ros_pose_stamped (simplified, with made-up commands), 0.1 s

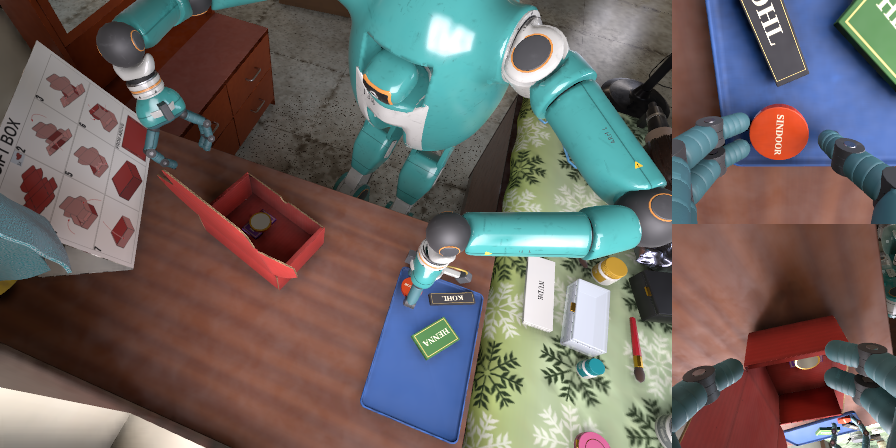R 530 -242 150, 0 37 -93, -99 15 6, 60, tips 0 -39 138, 12 38 139, -12 38 139. L 411 289 27, 2 0 -100, 96 27 1, 53, tips 0 35 145, 12 -34 146, -12 -35 146. Base. Camera 782 309 796, -43 -27 -86, -62 78 6
right_pose: {position: {x: 0.5297, y: -0.2422, z: 0.1496}, orientation: {x: -0.637, y: 0.748, z: 0.144, w: 0.121}}
right_gripper: {position: 0.0597}
right_thumb: {thumb_x: 0.0000, thumb_y: -0.0389, thumb_z: 0.1377}
right_index: {index_x: 0.0115, index_y: 0.0377, index_z: 0.1390}
right_middle: {middle_x: -0.0115, middle_y: 0.0380, middle_z: 0.1391}
left_pose: {position: {x: 0.4113, y: 0.2895, z: 0.0267}, orientation: {x: 0.605, y: 0.796, z: 0.003, w: 0.007}}
left_gripper: {position: 0.0527}
left_thumb: {thumb_x: 0.0000, thumb_y: 0.0354, thumb_z: 0.1453}
left_index: {index_x: 0.0115, index_y: -0.0343, index_z: 0.1465}
left_middle: {middle_x: -0.0115, middle_y: -0.0345, middle_z: 0.1462}
base: {forward: 0.0000, left: 0.0000, turn_left: 0.000}

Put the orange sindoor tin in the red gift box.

right_pose: {position: {x: 0.5297, y: -0.2423, z: 0.1494}, orientation: {x: -0.637, y: 0.748, z: 0.144, w: 0.121}}
right_gripper: {position: 0.0599}
right_thumb: {thumb_x: 0.0000, thumb_y: -0.0396, thumb_z: 0.1375}
right_index: {index_x: 0.0115, index_y: 0.0379, index_z: 0.1389}
right_middle: {middle_x: -0.0115, middle_y: 0.0381, middle_z: 0.1391}
left_pose: {position: {x: 0.4114, y: 0.2895, z: 0.0207}, orientation: {x: 0.605, y: 0.796, z: 0.003, w: 0.007}}
left_gripper: {position: 0.0529}
left_thumb: {thumb_x: 0.0000, thumb_y: 0.0357, thumb_z: 0.1453}
left_index: {index_x: 0.0115, index_y: -0.0347, index_z: 0.1465}
left_middle: {middle_x: -0.0115, middle_y: -0.0349, middle_z: 0.1463}
base: {forward: 0.0000, left: -0.0002, turn_left: 0.000}
